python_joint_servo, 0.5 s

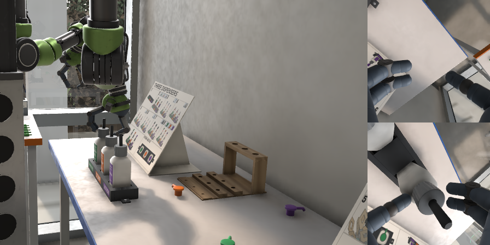R joints -52 2 90 -16 -96 -79, 306 106 125, -26 30 -92, -59 70 39, 47, tips 0 -33 130, 12 31 131, -12 31 130. L joints 18 -7 118 -42 -107 -102, 367 386 242, 0 0 -100, -34 94 0, 45, tips 0 32 130, 12 -31 131, -12 -31 131. Torso joints 816. Base. Camera -479 -1051 464, 69 69 -20, 71 -70 5
right.servo_j([-0.910, 0.027, 1.579, -0.287, -1.668, -1.380])
right.gripper.move(0.047)
right.move_thumb(0.000, -0.033, 0.130)
right.move_index(0.012, 0.031, 0.131)
right.move_middle(-0.012, 0.031, 0.130)
left.servo_j([0.307, -0.124, 2.053, -0.734, -1.870, -1.779])
left.gripper.move(0.045)
left.move_thumb(0.000, 0.032, 0.130)
left.move_index(0.012, -0.031, 0.131)
left.move_middle(-0.012, -0.031, 0.131)
torso.move(0.816)
base.move(0.000, 0.000, 0.000)

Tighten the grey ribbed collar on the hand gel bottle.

right.servo_j([-0.935, 0.080, 1.516, -0.162, -1.352, -2.559])
right.move_thumb(0.000, -0.033, 0.129)
right.move_index(0.012, 0.032, 0.131)
right.move_middle(-0.012, 0.032, 0.130)
left.move_thumb(0.000, 0.032, 0.129)
left.move_index(0.012, -0.031, 0.130)
left.move_middle(-0.012, -0.031, 0.130)
